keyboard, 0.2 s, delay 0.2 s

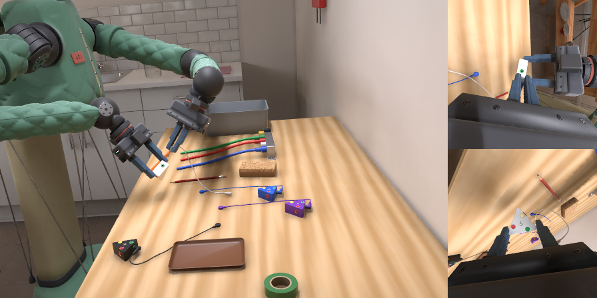R -224 432 1161, 62 78 -7, 48 -30 82, 55. L -175 381 1174, -55 79 -25, -82 -48 30, 8. Camera 524, -3 32 95, 100 8 0

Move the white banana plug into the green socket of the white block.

R> d3 f3 w5 k7 q5 x10 L> a2 f7 w2 i2 l2 x8
